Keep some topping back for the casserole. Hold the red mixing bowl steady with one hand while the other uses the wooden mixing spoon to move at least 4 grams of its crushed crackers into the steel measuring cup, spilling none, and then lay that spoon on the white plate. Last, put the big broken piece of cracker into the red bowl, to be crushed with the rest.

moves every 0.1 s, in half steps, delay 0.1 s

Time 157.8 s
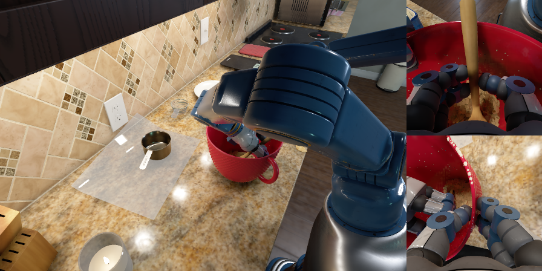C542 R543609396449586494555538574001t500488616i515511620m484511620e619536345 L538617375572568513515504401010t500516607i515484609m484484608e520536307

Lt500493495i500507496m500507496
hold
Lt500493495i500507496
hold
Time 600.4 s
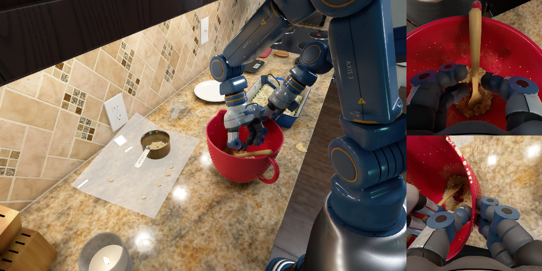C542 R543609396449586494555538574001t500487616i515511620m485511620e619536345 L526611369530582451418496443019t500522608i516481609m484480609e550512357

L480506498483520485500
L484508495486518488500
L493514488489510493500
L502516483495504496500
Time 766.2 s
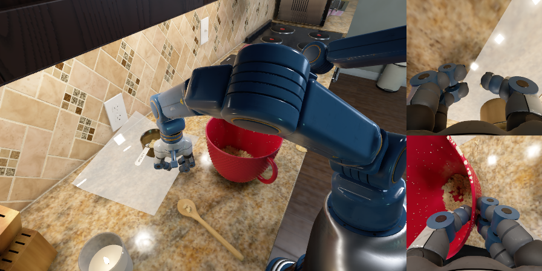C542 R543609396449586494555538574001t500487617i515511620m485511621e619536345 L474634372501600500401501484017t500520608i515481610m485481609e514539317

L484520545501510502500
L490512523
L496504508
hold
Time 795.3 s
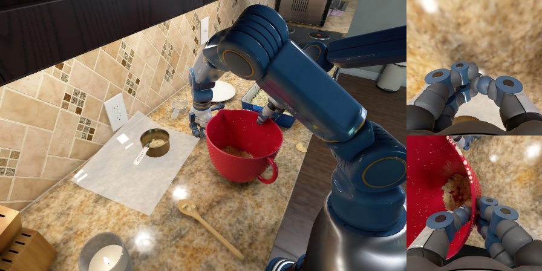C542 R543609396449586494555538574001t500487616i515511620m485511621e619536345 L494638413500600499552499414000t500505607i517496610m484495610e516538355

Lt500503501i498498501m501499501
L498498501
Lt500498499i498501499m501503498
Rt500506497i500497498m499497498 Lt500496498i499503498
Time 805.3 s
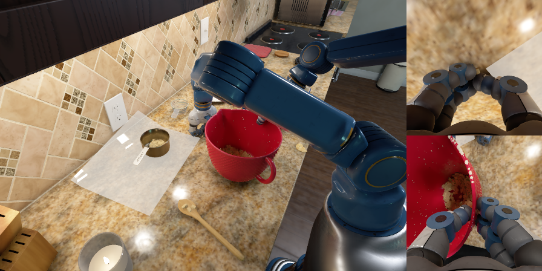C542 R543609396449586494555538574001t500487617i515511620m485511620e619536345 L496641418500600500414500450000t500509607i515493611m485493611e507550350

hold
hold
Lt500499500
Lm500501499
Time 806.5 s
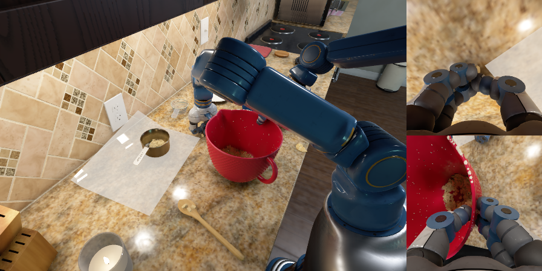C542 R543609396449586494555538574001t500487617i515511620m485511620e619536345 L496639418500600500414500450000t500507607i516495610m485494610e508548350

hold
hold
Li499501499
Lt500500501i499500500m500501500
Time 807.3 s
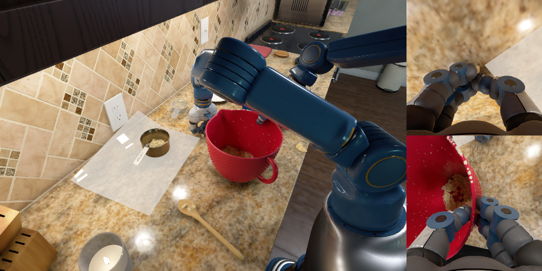C542 R543609396449586494555538574001t500487617i515511620m485511620e619536345 L496638418500600500414500450000t500507607i516494610m485494611e508548350

Lt500500501i499500500m500500499
Lt500500501
hold
hold
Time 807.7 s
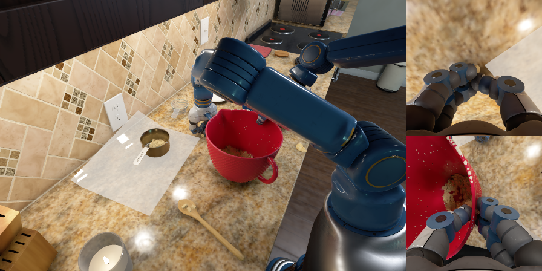C542 R543609396449586494555538574001t500487617i515511620m485511621e619536345 L496638418500600500414500450000t500507608i516494610m485494611e508548350

Lm500501500
hold
hold
hold
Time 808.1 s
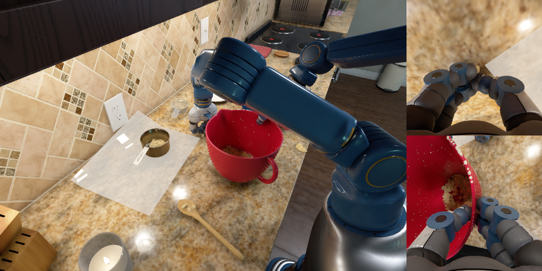C542 R543609396449586494555538574001t500487617i515511620m485511621e619536345 L496638418500600500414500450000t500507608i516494611m485493611e508548350

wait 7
Lt500503500i500497500m500498499
Lt500509500i500492499m500491501
Lt500512501i499489500m500492497
Lt500510500i499489499m500489499
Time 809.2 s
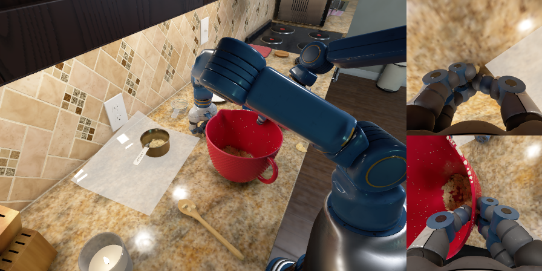C542 R543609396449586494555538574001t500487617i515511620m485511621e619536345 L496638418500600500414500450000t500510608i516492610m484492611e508548350

Lm500493499
hold
Li500498500
hold
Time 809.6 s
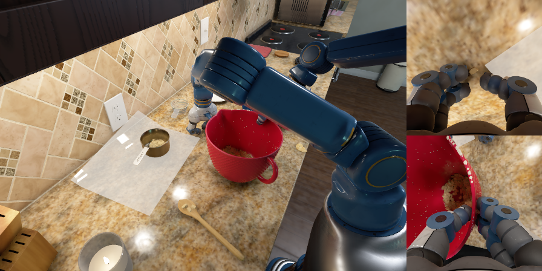C542 R543609396449586494555538574001t500487617i515511620m485511621e619536345 L496638418500600500414500450014t500519608i515482609m484483609e508548350

hold
L500500500500508500500
L501500502500516500500
L503500500500524500500
L503500500500530500500
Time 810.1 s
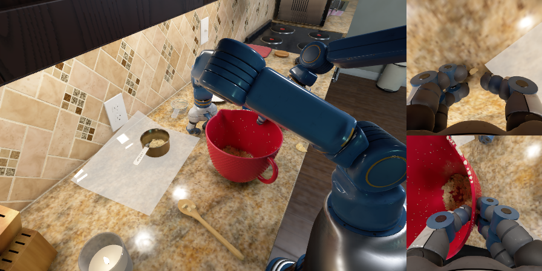C542 R543609396449586494555538574001t500487617i515511620m485511621e619536345 L496638418500600500411500455015t500520608i515482609m484482609e507549350

L503500500500534500500
L503502500500534500500
L503502500500534500500
L501500502500534500500
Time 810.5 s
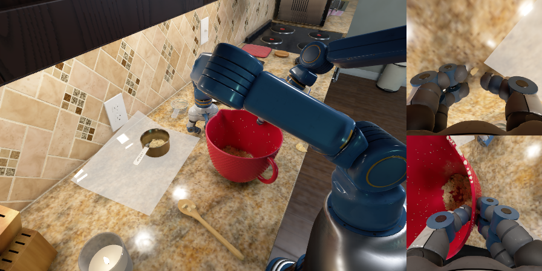C542 R543609396449586494555538574001t500487617i515511620m485511621e619536345 L496639418500600500402500478015t500520608i515482609m484482609e506551349

L502500499498534501500
L503500500498534501500
L503500500500534500500
L501500502500534500500
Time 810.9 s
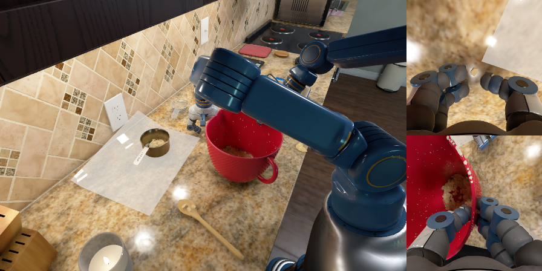C542 R543609396449586494555538574001t500487617i515511620m485511621e619536345 L497639418500600500400500504015t500520608i515482609m484482609e506552348

L503500500500532500500
L503500500500530500500
L500502500500524500500
L500502500500516500500
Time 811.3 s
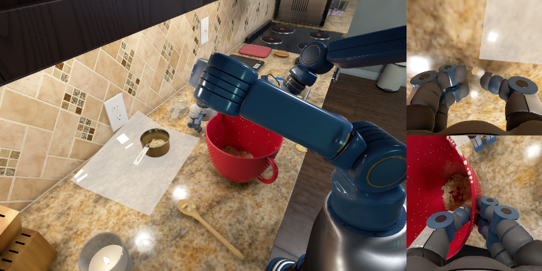C542 R543609396449586494555538574001t500487617i515511620m485511621e619536345 L497639418500600500404500529015t500520608i515482609m484482609e505554348

hold
hold
L503506500500504500500
L503512500500508500500
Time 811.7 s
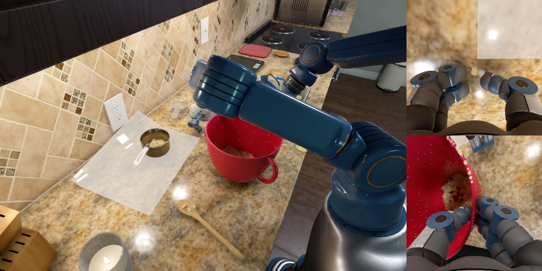C542 R543609396449586494555538574001t500487617i515511620m485511621e619536345 L497639418500600500407500536015t500520608i515482609m484482609e504555347

hold
hold
hold
Lt500495500i500505500m500505500
hold
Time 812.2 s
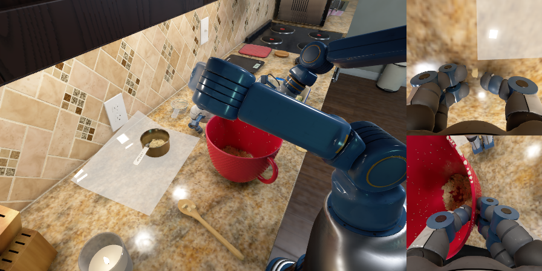C542 R543609396449586494555538574001t500487617i515511620m485511621e619536345 L498641418500600500408500539015t500520608i515482609m484482609e504556348

Lt500495500m500505500
Lt500495500i500506502m500507502
Lt500495500i500506503m500506502
Lt500495500i500506501m500507500
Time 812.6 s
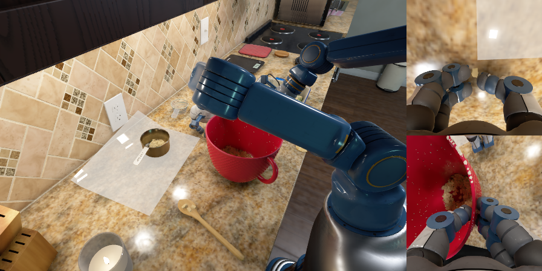C542 R543609396449586494555538574001t500487617i515511620m485511621e619536345 L498641418500600500408500539005t500514608i515486610m484487610e504556348

L501500502t500495500i500506499
Lt500499499i500502499m500502499
L500502500t500498498i500503499m500502499
Lt500498498i500503499m500502499
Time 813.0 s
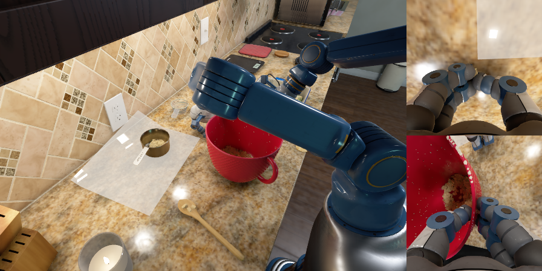C542 R543609396449586494555538574001t500487617i515511620m485511621e619536345 L498641418500600500408500539000t500509608i515492611m484493611e504556348

hold
L500502500t500498499
Li500501499m500502499
Li500501499
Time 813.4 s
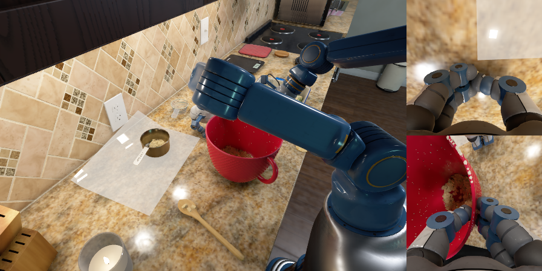C542 R543609396449586494555538574001t500487617i515511620m485511621e619536345 L498641418500600500408500539000t500508606i515494610m484494610e504556348

Lt500498500
hold
Li500501499
Ri501497499m499498499 Lt500498499m500502499
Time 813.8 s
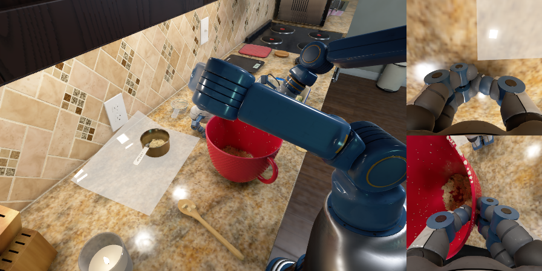C542 R543609396449586494555538574001t500487617i515511620m485511621e619536345 L498641418500600500408500539000t500507607i515495610m484495610e504556348

Li500502499
L500498500
L500496500
L500494500
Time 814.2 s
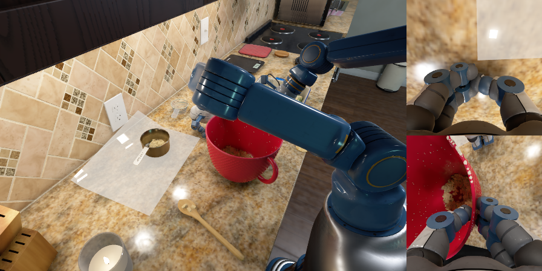C542 R543609396449586494555538574001t500487617i515511620m485511621e619536345 L498641418500600500408500539000t500507607i516495610m484495610e504556348

L500492500t500498499
L500490500
L500488500
L502490499m501503498
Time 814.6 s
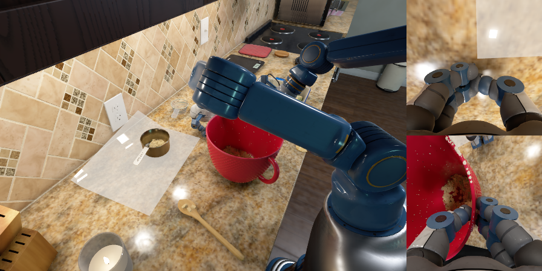C542 R543609396449586494555538574001t500487617i515511620m485511621e619536345 L498640418500600500408500539000t500506607i516496610m484495610e504555348

hold
L500498500
hold
hold
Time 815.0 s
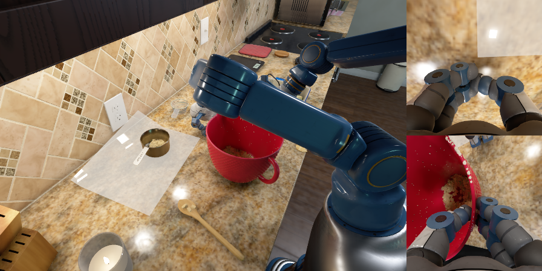C542 R543609396449586494555538574001t500487617i515511620m485511621e619536345 L498638418500600500408500539000t500506607i516496610m485495610e505554347

hold
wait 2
Lt500501501i499499501m500499500
hold
Lt500499499i499501499m500502498
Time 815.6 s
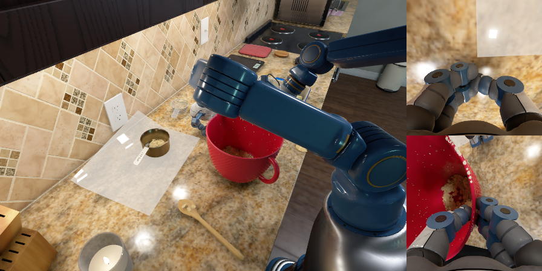C542 R543609396449586494555538574001t500487617i515511620m485511621e619536345 L498638418500600500408500539000t500506607i516496610m485495610e505554347

Lt500497498i499502498m500504498
hold
Lt500498499
Lt500502501i499499501m501499500
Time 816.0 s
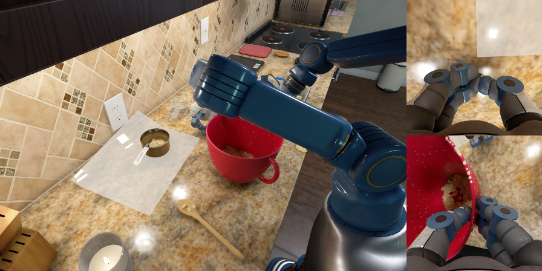C542 R543609396449586494555538574001t500487617i515511620m485511621e619536345 L498638418500600500408500539000t500506607i516495610m484495610e505554347

hold
hold
Lm501500500
Lt500499500i499500500
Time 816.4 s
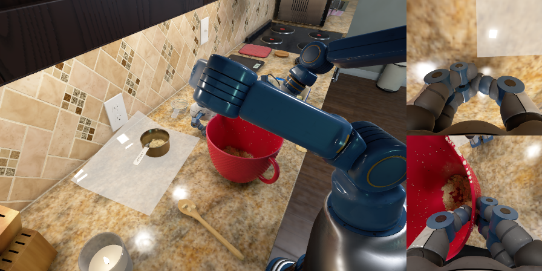C542 R543609396449586494555538574001t500487617i515511620m485511621e619536345 L498638418500600500408500539000t500507607i516495610m484494610e505554347

Ri500497498m500497498
Lt500497499i499502499m500503498
Lt500497498i499503498m500504498
hold
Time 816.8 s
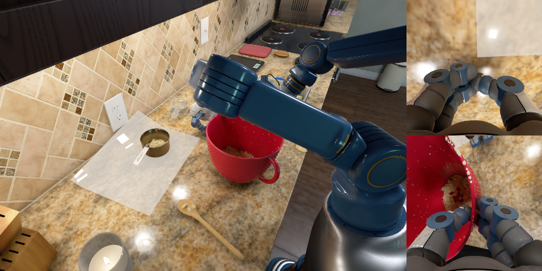C542 R543609396449586494555538574001t500487617i515510620m485512620e619536345 L498638418500600500408500539000t500507607i516495611m484494611e505554347

Lm501503498
hold
hold
hold
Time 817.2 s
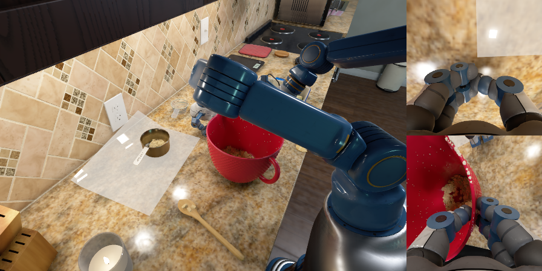C542 R543609396449586494555538574001t500487616i515511620m485512620e619536345 L498638418500600500408500539000t500506607i516495610m484495610e505554347

hold
L500480503
L498462507
L496458508t500502501i499499501m501499501
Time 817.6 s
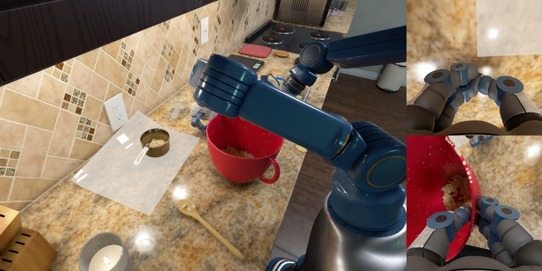C542 R543609396449586494555538574001t500487616i515511620m485512620e619536345 L497637419500600500408500539000t500506607i516495610m484495610e505553347

L498464507
L498478504m501499500
hold
Li499500500
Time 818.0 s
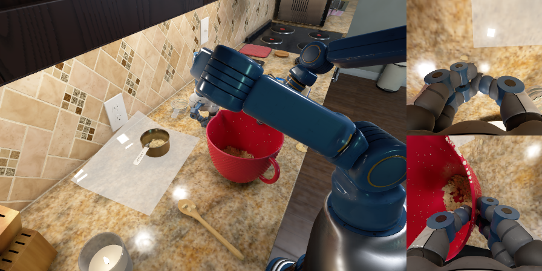C542 R543609396449586494555538574001t500487616i515511620m485512620e619536345 L497629420500600500408500539000t500508608i516495611m484494611e506550347

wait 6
Lm500501500
hold
hold
hold
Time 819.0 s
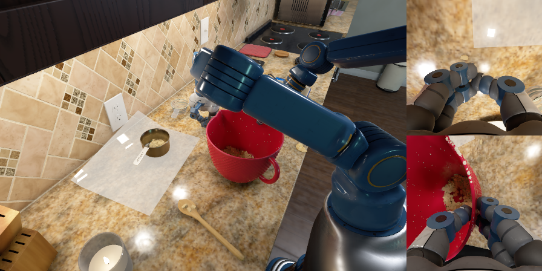C542 R543609396449586494555538574001t500488616i515511620m485512620e619536345 L497629420500600500408500539000t500508608i516495611m484494611e506550347

Lm501500500
hold
hold
hold
hold
hold
hold
hold
hold
hold
hold
hold
hold
hold
Ri499497498m500497499
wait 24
L498502501500492500500
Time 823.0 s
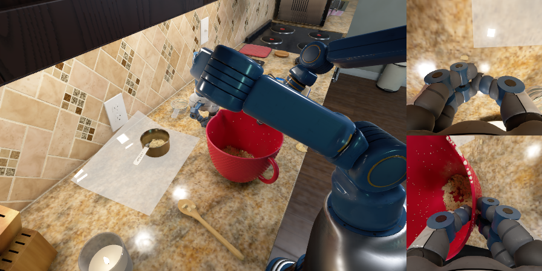C542 R543609396449586494555538574001t500488616i515511619m485512620e619536345 L497629420500600500408500539000t500508608i516495611m484494611e506550347

L500506503500482500500t500503500i499497500m500497500
L500508503500474500500t500509501i499491500m500491501
L498510504500468500500t500509499i499491498m500488499
L498512504500464500500t500510500i500489500m500488500
